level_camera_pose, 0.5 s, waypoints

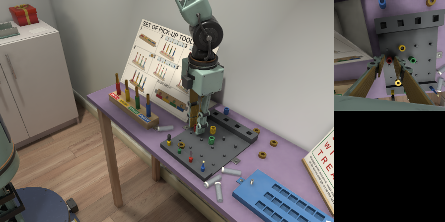R 112 606 740, 0 100 0, 45 0 -89, 34. Camera 637, 1 59 80, 100 -1 0
R528652435500600500545500411034

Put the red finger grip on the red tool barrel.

R528652435501600500545500411000
